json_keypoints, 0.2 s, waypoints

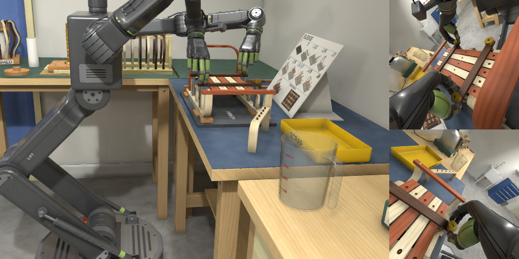R 373 -113 972, -1 0 -100, 1 -100 0, 22, tips 15 30 123, 23 67 125, 6 67 124, -10 40 65, -22 39 59. L 574 51 972, 0 0 -100, 48 88 0, 23, tips 15 -29 123, 23 -67 125, 6 -67 124, -10 -40 65, -22 -39 59. Base. Camera 108 -1483 1264, 17 93 -33, 99 -17 4
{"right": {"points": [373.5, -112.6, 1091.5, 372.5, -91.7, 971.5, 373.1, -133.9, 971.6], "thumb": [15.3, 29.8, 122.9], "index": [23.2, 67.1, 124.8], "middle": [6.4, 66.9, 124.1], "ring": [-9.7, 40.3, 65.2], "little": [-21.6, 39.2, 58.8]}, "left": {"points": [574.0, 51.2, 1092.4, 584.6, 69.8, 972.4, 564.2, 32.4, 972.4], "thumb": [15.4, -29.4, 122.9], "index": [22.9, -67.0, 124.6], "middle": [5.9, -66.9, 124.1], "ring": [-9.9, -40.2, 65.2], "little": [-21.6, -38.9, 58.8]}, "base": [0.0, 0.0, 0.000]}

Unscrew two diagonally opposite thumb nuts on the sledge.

{"right": {"points": [373.0, -113.5, 1092.1, 371.9, -86.8, 972.1, 372.7, -140.4, 972.1], "thumb": [14.5, 22.4, 124.3], "index": [23.6, 70.5, 125.7], "middle": [6.4, 70.8, 125.4], "ring": [-9.8, 39.9, 66.3], "little": [-21.4, 39.1, 59.2]}, "left": {"points": [573.3, 50.5, 1093.0, 586.6, 73.9, 973.0, 560.9, 26.7, 972.9], "thumb": [14.6, -22.3, 124.3], "index": [24.1, -70.5, 125.7], "middle": [6.2, -70.8, 125.4], "ring": [-10.0, -40.6, 66.0], "little": [-21.3, -38.9, 59.1]}, "base": [-0.1, -0.1, 0.000]}
